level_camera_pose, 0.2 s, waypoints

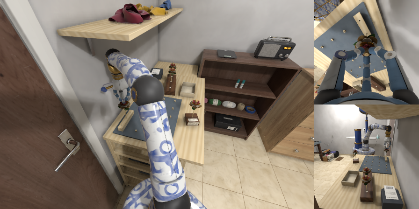R -197 462 589, 0 100 1, -24 -1 97, 13, tips 0 -15 146, 13 7 147, -12 7 146. Base. Camera 1504, 0 65 76, 100 0 0
R451616397500600501476499597013t500500500i500500500m500500500 B500500500

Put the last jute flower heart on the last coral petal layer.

R451616397500600501476499597017t500498500i501501500m499500500 B500501500
